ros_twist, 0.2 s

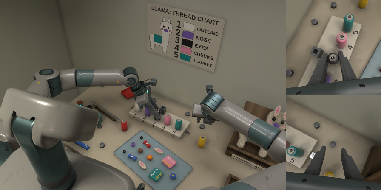R 684 -264 95, 50 4 -87, 9 -100 0, 43. L 695 -39 57, 13 -48 -87, -97 -26 0, 29. Base. Camera -134 -248 921, 71 25 -65, 32 -95 -1

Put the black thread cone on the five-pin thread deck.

right_twist: {linear: {x: 0.000, y: 0.000, z: 0.000}, angular: {x: 0.00, y: 0.00, z: 0.00}}
right_gripper: {position: 0.043}
left_twist: {linear: {x: 0.003, y: 0.000, z: -0.001}, angular: {x: 0.00, y: 0.00, z: 0.00}}
left_gripper: {position: 0.042}
cmd_vel: {linear: {x: 0.000, y: 0.000}, angular: {z: 0.00}}
